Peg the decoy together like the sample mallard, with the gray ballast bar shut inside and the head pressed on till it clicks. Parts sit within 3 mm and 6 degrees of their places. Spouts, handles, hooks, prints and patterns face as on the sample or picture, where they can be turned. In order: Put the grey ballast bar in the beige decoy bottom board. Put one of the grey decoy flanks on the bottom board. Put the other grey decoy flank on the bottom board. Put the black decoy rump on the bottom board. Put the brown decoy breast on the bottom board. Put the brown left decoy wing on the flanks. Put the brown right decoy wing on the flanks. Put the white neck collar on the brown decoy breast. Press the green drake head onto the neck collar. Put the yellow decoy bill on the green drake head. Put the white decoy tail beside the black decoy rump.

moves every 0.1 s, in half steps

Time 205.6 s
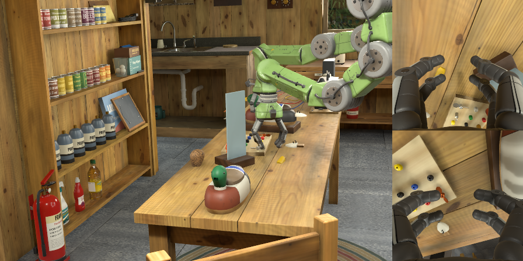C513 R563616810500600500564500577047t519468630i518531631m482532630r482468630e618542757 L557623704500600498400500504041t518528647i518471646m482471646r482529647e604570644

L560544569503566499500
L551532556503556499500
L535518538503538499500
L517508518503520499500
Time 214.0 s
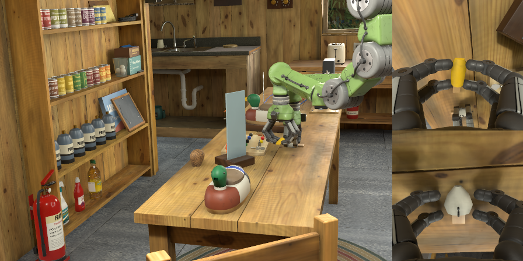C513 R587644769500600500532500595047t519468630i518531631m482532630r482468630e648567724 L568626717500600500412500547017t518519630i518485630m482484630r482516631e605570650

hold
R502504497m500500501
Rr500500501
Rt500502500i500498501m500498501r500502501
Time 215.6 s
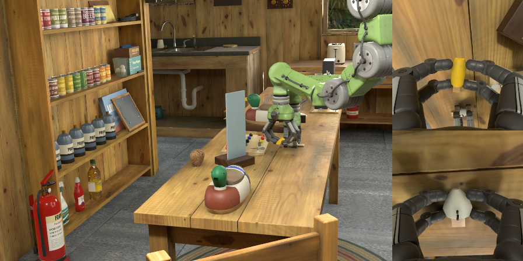C513 R587644769499600500532500595025t519478630i518520630m482527630r482472630e648567724 L568626717500600500412500547017t518519630i518485630m482484630r482516631e605570650

Rt500502498i500493497m500492498r500508498
Ri500493497
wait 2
R504500498 L494490494500502500500
R502494497 L487478484500506500500
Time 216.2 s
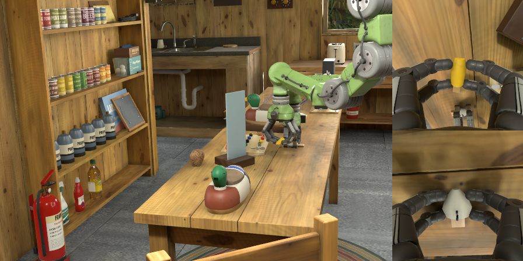C513 R587644769500600500532500595025t519478630i518519630m482526630r482473630e648567724 L568626717500600500412500547017t518519630i518485630m482484630r482516631e605570650

R500480493500504500500 L467452463500512500500
R496464485500512500500 L447430443500518500500
R489440466500530500500 L430420424500524500500
R481420446501548498500 L421426413499528502500
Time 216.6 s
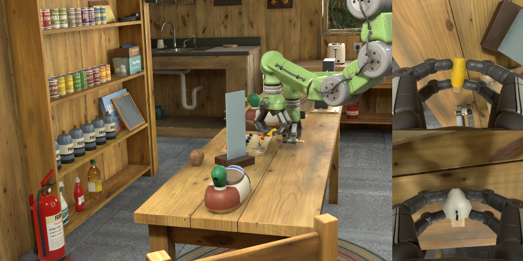C513 R586639767500600500538500592025t519478630i518519630m482525630r482472630e649566723 L559615709500600501417500556017t518519630i518485630m482484631r482516631e603565646

R472408431501562498500 L416450407499532502500
R466406422500570500500 L414476409497532501500
R464424418500576500500 L414490409497530501500
R465450416498578499500 L418496414497528501500
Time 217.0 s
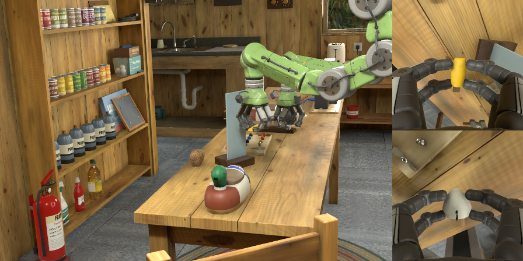C513 R579619750500600501580500560025t519478630i518519630m482525630r482472630e650562719 L539606688500600501433500575017t518519630i518485630m482484630r482516631e598560641

R467474417498578499500 L429500426499526502500
R465490419497576501500 L445500442499520502500
R467498417499576502500 L467498463499512502500
R467498417499576502500 L488498482
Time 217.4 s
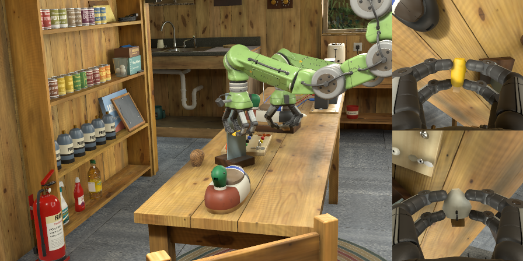C513 R571616733500600501600500508025t519478630i518519630m482525630r482472630e646564716 L527606675500600500445500583017t518519630i518485630m482484630r482516631e593558639

R468498418500576500500 L499498494
R469500421498576499500
R470498427497572501500
R473498433499564502500
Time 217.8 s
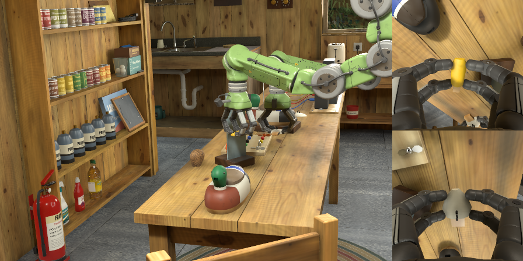C513 R564616716501600500590499456025t519478630i518519630m482525630r482472630e640566713 L526606675500600500445500584017t518519630i518485630m482484630r482516631e593558639

R482498452499546502500
R490500472499528502500
R498498489
R502498497
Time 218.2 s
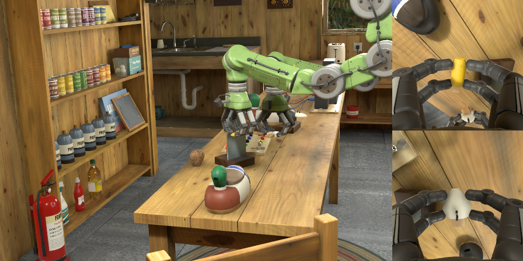C513 R561616709500600500577500436025t519478630i518519630m482525630r482472630e637567711 L526606675500600500445500584017t518519630i518485630m482484630r482516631e593558639

L503498499500502500500
hold
hold
hold
R502500501500502500500
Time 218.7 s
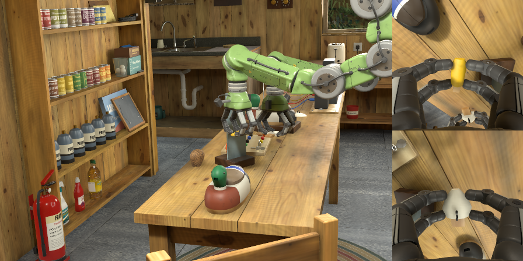C513 R561616709500600500577500436025t519478630i518519630m482525630r482472630e637567711 L526606675500600500446500584017t518519630i518485630m482484630r482516631e593558639

L503498502
R503498499500500500500i500494498r500508497
Lr500493496
hold
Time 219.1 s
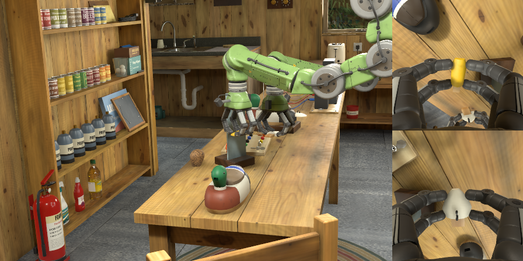C513 R561616709500600500577500436024t519478630i518519630m482525630r482472630e637566711 L526606675500600500446500584017t518519630i518485630m482484630r482516631e593558639

hold
B500500503
B501500511
B502500524
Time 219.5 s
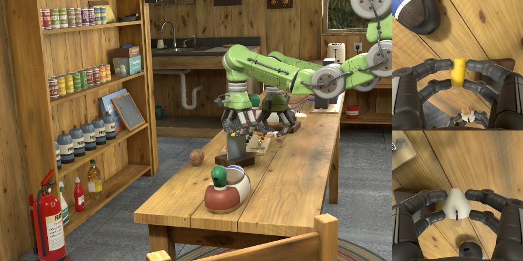C513 R561616708500600500577500437024t519478630i518519630m482525630r482472630e637567710 L526606673500600500445500583017t518519630i518485630m482484630r482516631e593558638

B502500537
L500500500 B503500548
Rt500502499 B504500558
B505501566
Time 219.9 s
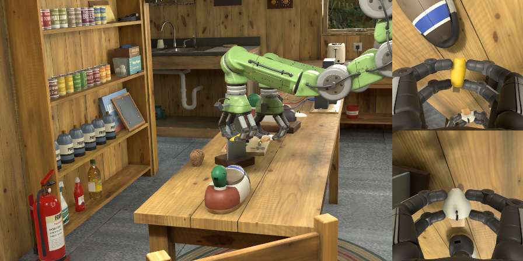C513 R554616695500600500585500447024t519478630i518519630m482525630r482472630e629566707 L524606656500600500434500575017t518519630i518485630m482484630r482516631e595558630

Rr500509496 B505501573
B505500576
B505500578
Rr500508497 B505501578
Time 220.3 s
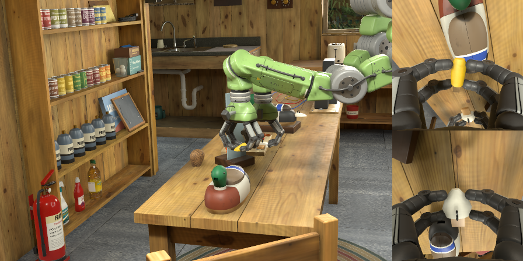C513 R546616671500600500595500467024t519478630i518519630m482525630r482473630e617566700 L526606627500600500419500559017t518519630i518485630m482484630r482516631e601558617

R502498501 B505501576
B504500572
B504500564
B504500556
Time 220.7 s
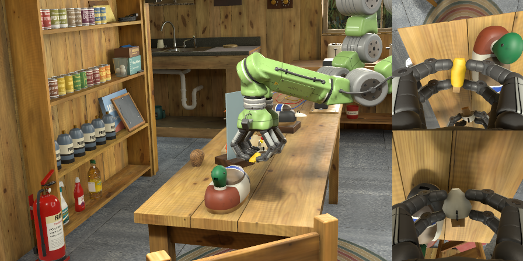C513 R544616647500600500599500488024t519478630i518519630m482525630r482473630e607566691 L534606600500600500409500541017t518519630i518485630m482484630r482516631e610558606

B503500545
B502500534
B501500521
B501500510
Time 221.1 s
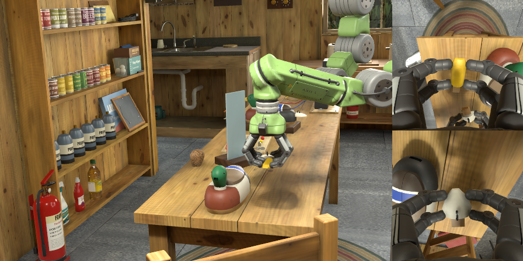C513 R545616636500600500600500499024t519478630i518519630m482525630r482473630e603566685 L540606587500600500405500531017t518519630i518485630m482484630r482516631e614558602

hold
hold
hold
hold
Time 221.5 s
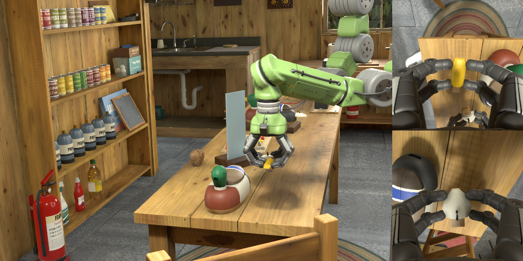C513 R545616635500600500600500499024t519478630i518519630m482525630r482473630e603566685 L540606587500600500405500530017t518519630i518485630m482484630r482516631e614558602

hold
R500492507500502500500 L495500497
R494482520500506500500 L485502490
R480470544500514500500 L460510478500502500500
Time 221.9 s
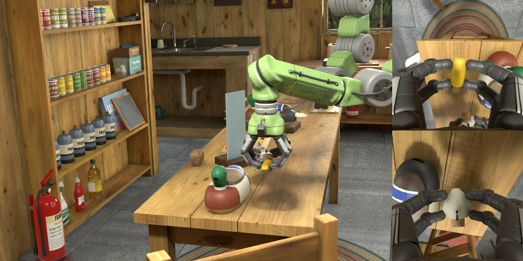C513 R544614637500600500600500497024t519478630i518519630m482525630r482473630e603566686 L538607586500600500405500530017t518519630i518485630m482484630r482516631e613558601

R468466570500520500500 L435520468
R455484592500526500500 L414528471499502502500
R450514604500530500500 L400534481499502502500
R453552599500530500500 L395536502499504502500
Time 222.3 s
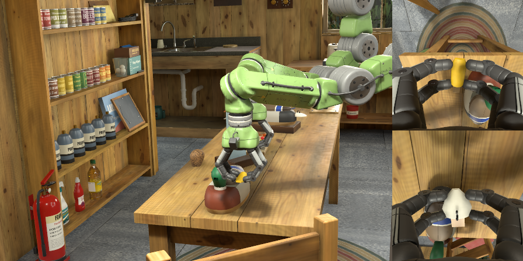C513 R534613657500600499597500477024t519478630i518519630m482525630r482473630e602566691 L518614580501600500405501532017t518519630i518485630m482484630r482516631e596555597

R460578584502526501500 L397534520
R475588555502518501500 L413528533499502504500
R490584529 L432518536499502504500
R499564509 L462508528
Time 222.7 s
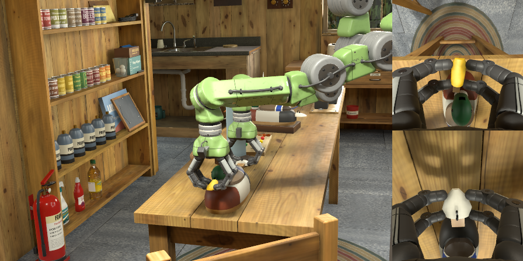C513 R529631668501600500594499466024t519478630i518519630m482525630r482473630e601571695 L501619586501600500406501534017t518519630i518485630m482484630r482516631e578546597

R502538501501502503500 L486500514
R504516498 L499500504
hold
L502498501
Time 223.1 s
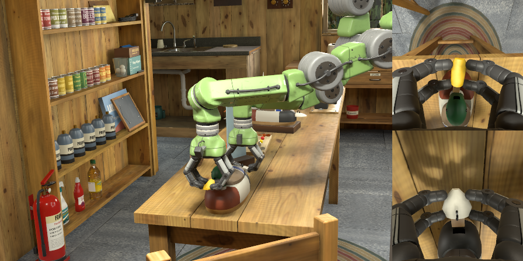C513 R529635667500600500594500465024t519478630i518519630m482525630r482473630e602573695 L500620587500600500406500534017t518519630i518485630m482484630r482516631e576545598

Lt500497499m500507496
hold
hold
R504498501500502500500t500504498i500490495m500490495r500513494 L504498501502496501500t500494497i500511493m500510495r500488494
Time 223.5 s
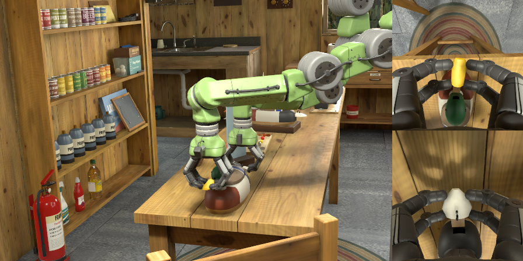C513 R529635667500600500594500465024t519478630i518519630m482525630r482473630e602573695 L500620587500600500406500534017t518519631i518486630m482484630r482516631e576545598

R506498499498504499500t500507497i500487493m500487494r500516492 L506498502503492499500t500491496i500514492m500513493r500485492
R503498495498504499500 L507498504503490499500
R500498493 L504496508i500514491
R498500492500502500500 L507498512500496500500
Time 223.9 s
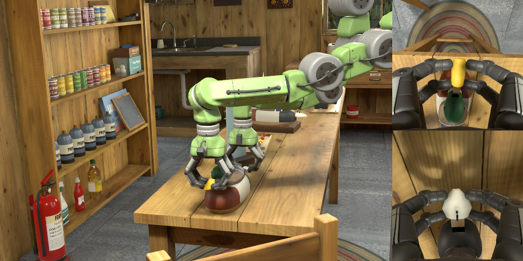C513 R529634666500600499593499463023t519479630i518518630m482525630r482472630e601573695 L501620588500600502404500529017t518519631i518486630m482484630r482516631e576545598

R498500489m500486494 L507498514
R498498489 L509498516
R498498489 L509498516
R498498489 L508498513
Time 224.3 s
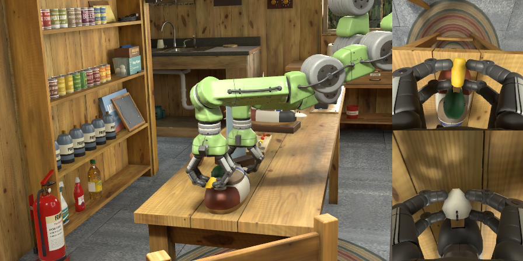C513 R529634664500600499593499463023t519479630i518518630m482525630r482472630e600573694 L502620591500600501404500528017t518518631i518485630m482484630r482516631e578547599

R498500489 L507498512
R498500492 L507498512
R498498492
R499498494
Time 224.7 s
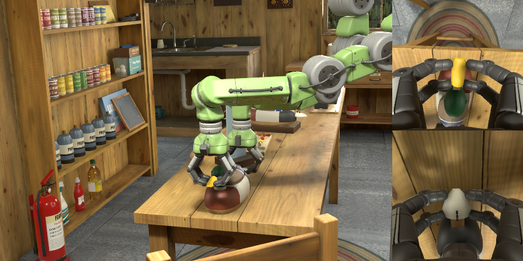C513 R528635663500600499593499463023t519479630i518518630m482525630r482472630e599572693 L502619593500600501404500528017t518518631i518485630m482484630r482516631e579548600

hold
R499498497
L503500502
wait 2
Rt500503499i500493497m500493498r500509497 Lt500495498i500508496m500507497r500492496
Rt500499500i500499500m500499500r500501500 Lt500500499i500501500m500501500r500499500
Ri500501500m500501500r500499500 Lt500501500i500499500m500499500r500501500
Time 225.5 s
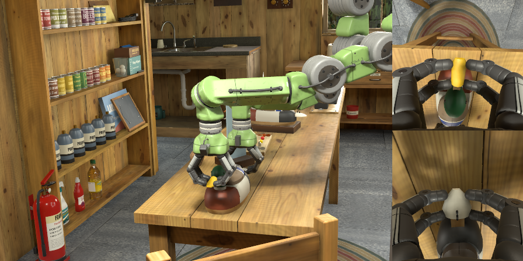C513 R528635663500600499593499463024t519479630i518518631m482525630r482472630e599572693 L502619593500600501404500528017t518519631i518485631m482484630r482516631e579548600

Rt500498500i500502500m500502500r500498500 Lt500502500i500498500m500498500r500502500
Rt500497500i500503500m500503500r500497500 Lt500503500i500497500m500497500r500503500
Rt500497500i500503499m500503500r500497501 Lt500504500i500496500m500496500r500503500
Rt500493500i500511499m500506502r500494505 Lt500502500i500495500r500503500
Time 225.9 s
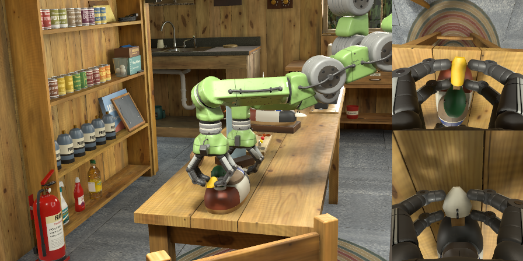C513 R528635662500600499593499463030t519475630i518522630m482528630r482469630e599572693 L502620593500600501404500528024t518522631i518482630m482481630r482519631e579548600

Rt500493501i500510500m500504501r500496504 Lt500499500
Rt500495500m500502500r500499500 Lt500499500
Rr500503497 Lt500499500m500499500r500501500
Rt500499500
hold
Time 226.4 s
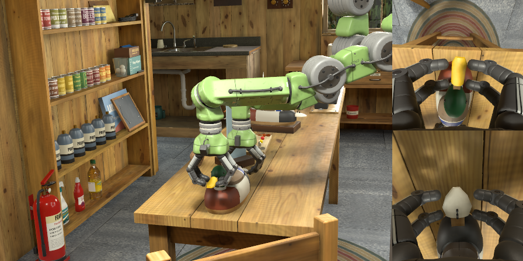C513 R528635662500600499593499463046t519469630i518531631m482531630r482468631e599572693 L502620593500600501404500528026t518521631i518479631m482479630r482521631e579548600

R502500501499500502500 L502498501500502500500
R502502504495498504500 L501500498503504499500
R503504507491498503500 L499502497506508499500
R501506506487498505500 L501504496508510498500
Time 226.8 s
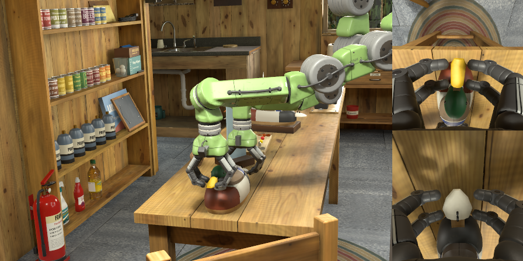C513 R528635663499600496593500464046t519469631i518531631m482531630r482469631e601573694 L502620593501600503405500531026t518521631i518479631m482479630r482521631e578547600

R501506506489498505500t500504500i500495500m500495500r500505500 L501502496506508499500t500494500i500505500m500505500r500495500
L501500498503504499500
Rt500504500i500495500r500505500 Li500505500r500495500
Rt500505500i500495500m500501500r500499500 L503498499t500502500i500505500m500500501r500495500
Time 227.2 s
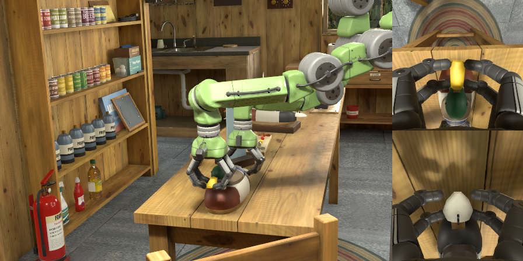C513 R528636663497600491594500465038t519473631i518527631m482529631r482472631e603574696 L502621592502600506406500534018t518516631i518483631m482482631r482517631e576545598

Ri500495500r500499500 Lt500499499i500504498m500505498r500495498
Ri500495500 Lt500493495i500513493m500514493r500486492
Rt500502500i500495500 Lt500486491i500520486m500522486r500478485
Ri500495500 Lt500487492i500521486m500523485r500476484
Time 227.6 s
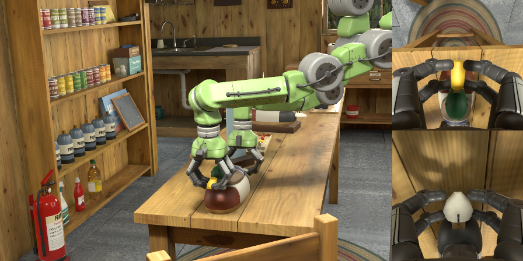C513 R528636663497600491593500464027t519477631i518520631m482530631r482471631e603574696 L502621592502600506406500534012t518515629i518487628m482485630r482516630e576546598

Rt500502500i500495500 Li500519488
Rt500502500i500495500 Lr500477485
Ri500501500
Rt500502500i500501500
hold
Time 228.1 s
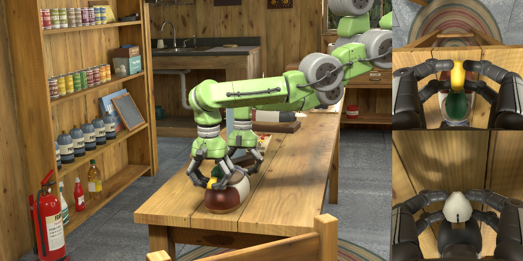C513 R528636663497600491593500464023t519480631i518519631m482530631r482471631e603574696 L502621592502600506406500534011t518514629i518487628m482485630r482515630e577546598

R501500498t500502500 L503496502
R501500496 L504494505497500501500
R498498492t500502500 L504492508493500503500
R498498489t500499499i500496498m500496499r500504499 L507492512491500503500
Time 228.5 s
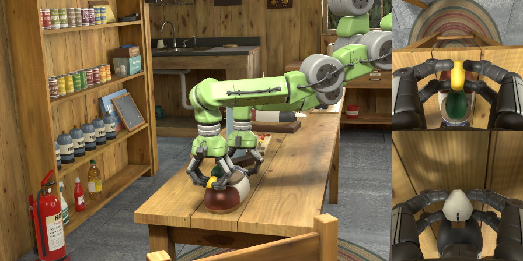C513 R527636662497600492593500464024t519480631i518520631m482530630r482471631e602574696 L502620592500600502406500534011t518514629i518487629m482485630r482515630e578547599

R497496486502498501500t500505496i500486493m500487495r500513495 L509494516491500503500
R494496484t500511493i500477487m500479491r500521490 L509494518492502502500
R493494481500498500500t499515491i500474484m500478489r500523488 L509496518494502501500
R493494481500498500500m500480491 L508498517497502501500
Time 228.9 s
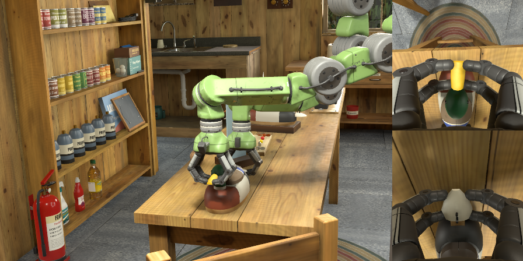C513 R527637660497600492594500466022t518480630i518518630m482524629r482474629e600574694 L502619594499600497406500535011t518514629i518487629m482485630r482515630e580549602

R492494480502498501500i500477486m500481491 L509500518497500501500
R493494481502498501500 L509498518498500499500
R496494485 L509500516504500498500
hold
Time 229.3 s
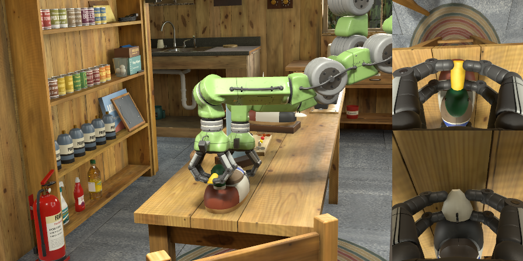C513 R526637658497600494594500466022t517480630i518518630m482525629r482474629e598573693 L503619595499600496406500535011t518514628i518487628m482485630r482515630e581549603

L509502511505500496500t500489494i500519489m500522485r500477484
L508502510507500497500
R501494498 L504506505509500497500
R502494504 L504506501511500495500
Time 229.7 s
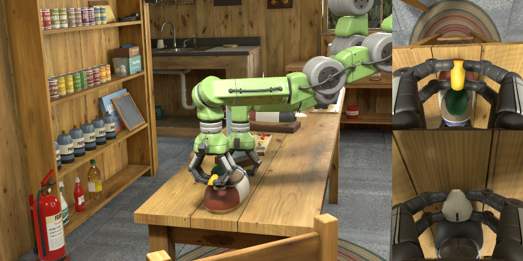C513 R526636658497600493594500466022t517480629i518518630m482525629r482474629e599573693 L503620595501600501406500535011t518514628i518487628m482485630r482515630e580549602

R503496507 L504504498511500495500
L502502497
R504496505t501511495i500482491m500485494r500517493
R503496502500500500500m500484493 L504496498502500501500
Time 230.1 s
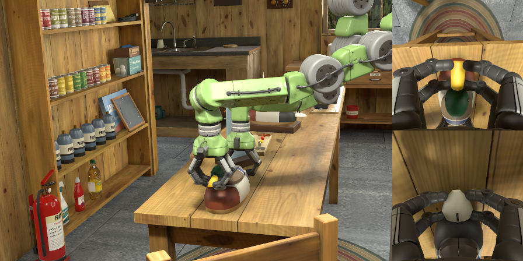C513 R526636659497600494594500467022t518480629i518518630m482525629r482474630e599573693 L503621595502600505406501535011t518514629i518487629m482485630r482515630e578547600

Rt501512494i500479489m500482492r500520491
Rt500514493i500477487m499480490r499522489
hold
R503498502500502500500 L503496499499498502500
R503498502503504499500 L504496498496498502500i500518490
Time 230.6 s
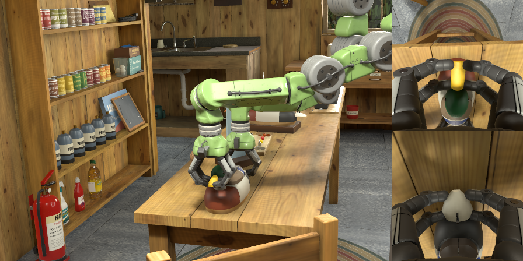C513 R526636659498600494594500466021t518481629i518518630m482525629r482474630e599573693 L503621595502600505406500534011t518514629i518487629m482485630r482515630e578547600

R503496502503504499500 L504494498494498501500
R504496501504506498500 L503494499493496503500
R504498501t500507496i500487494m500489495r500512495 L503494499t500495497i500510495m500512493r500487493
Rt500501500i500499500m500499500r500501500 Lt500500499i500501500m500501500r500499500
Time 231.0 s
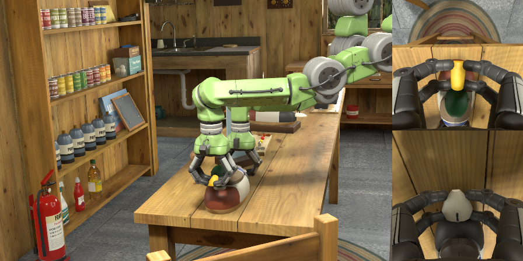C513 R526636659499600497593500463022t518480630i518518630m482525629r482474630e598573692 L503620595500600501405500532012t518515629i518487629m482485630r482516630e580549602

Rt500499500i500501500m500501500r500499500 Lt500501500i500499500m500499500r500501500
Rt500499500i500501500m500501500r500499500 Lt500501500i500498500m500499500r500501500
Rt500498500i500501500m500501500r500499500 Lt500502500i500498500m500499500r500501500
Rt500498500i500502500m500502500r500498500 Lt500503500i500497500m500498500r500502500
Rt500490502i500513500m500509506r500492506 Lt500510502i500490500m500492499r500508499
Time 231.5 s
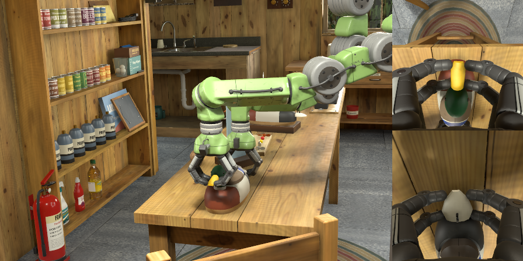C513 R526636659499600496593500463027t518477630i518520631m482528630r482471630e598573692 L503620595500600501405500532017t518517629i518485629m482482630r482518631e580549601

Rt500487503i500518502m500511508r500489509 Lt500508501i500491501m500492500
Rt500491503i500513503m500507505r500493506 Li500493501m500495500r500505500
Ri500505502m500500499r500500499 Lt500501500
Rm500497497r500504496
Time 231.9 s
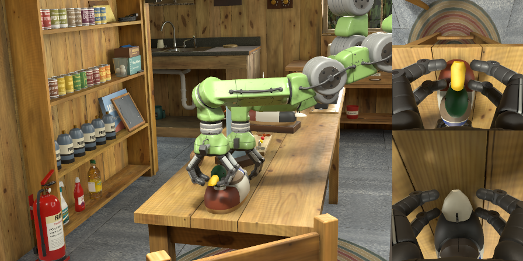C513 R526636659499600497593500463054t518466633i518535633m482536636r482463637e598573692 L503620595500600501405500532033t518525630i518476630m482475630r482525630e580549601

Rm500498497
Ri500499500
hold
hold
R502492501 L504492501
